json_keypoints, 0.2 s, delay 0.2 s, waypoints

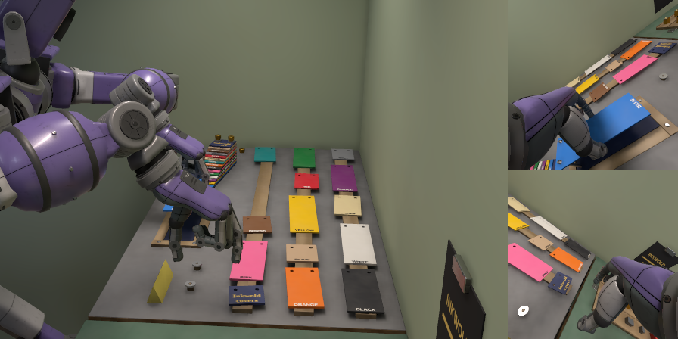R 427 -377 123, 0 0 -100, 98 -21 0, 48, tips 15 4 125, 15 90 126, 6 44 74, -10 40 66. L 410 7 71, 2 -1 -100, -98 21 -2, 36, tips 15 -11 125, 15 -79 125, 6 -45 63, -10 -43 56. Base. Camera 387 -1182 558, 13 93 -35, 99 -14 0
{"right": {"points": [426.8, -377.1, 242.8, 393.9, -369.6, 122.7, 460.6, -384.0, 122.9], "thumb": [15.4, 3.9, 124.5], "index": [15.1, 90.3, 125.5], "middle": [5.8, 43.9, 74.1], "ring": [-10.3, 40.3, 66.2]}, "left": {"points": [407.8, 8.2, 191.3, 382.5, 13.1, 70.8, 437.1, 1.3, 71.8], "thumb": [15.3, -11.0, 124.6], "index": [15.1, -78.7, 125.4], "middle": [6.0, -45.0, 63.0], "ring": [-9.7, -42.5, 55.7]}, "base": [0.0, 0.0, 0.000]}

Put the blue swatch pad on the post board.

{"right": {"points": [426.6, -376.7, 242.9, 393.4, -369.8, 122.8, 460.6, -383.3, 123.1], "thumb": [15.2, 3.3, 124.4], "index": [14.3, 90.9, 125.5], "middle": [5.8, 43.9, 73.9], "ring": [-10.3, 40.3, 66.1]}, "left": {"points": [408.4, 8.7, 155.1, 390.1, 12.2, 34.9, 430.1, 4.2, 35.5], "thumb": [16.1, -25.3, 123.5], "index": [15.8, -64.6, 123.6], "middle": [6.0, -45.0, 62.9], "ring": [-9.7, -41.7, 57.3]}, "base": [-0.4, -0.4, 0.000]}
